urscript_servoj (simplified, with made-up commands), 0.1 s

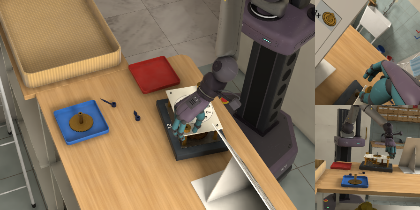R joints -2 48 29 83 -73 41 85, 662 175 118, 0 0 -100, 97 -25 0, 34, tips 15 22 125, 24 71 126, 6 71 126, -10 40 66, -22 39 59. Torso joints 694. Camera 1489 802 1363, -50 -46 -74, -71 70 4
servoj([-0.0403, 0.8337, 0.5043, 1.4567, -1.2704, 0.7156, 1.4837])
rq_move(165)
set_thumb([0.015, 0.022, 0.125])
set_index([0.024, 0.071, 0.126])
set_middle([0.006, 0.071, 0.126])
set_ring([-0.010, 0.040, 0.066])
set_little([-0.022, 0.039, 0.059])
set_torso([0.694])

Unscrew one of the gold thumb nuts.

servoj([-0.0107, 0.8081, 0.4934, 1.4996, -1.2762, 0.6810, 1.4866])
set_index([0.023, 0.071, 0.126])
set_middle([0.006, 0.071, 0.125])
set_ring([-0.010, 0.041, 0.065])
set_little([-0.022, 0.040, 0.059])
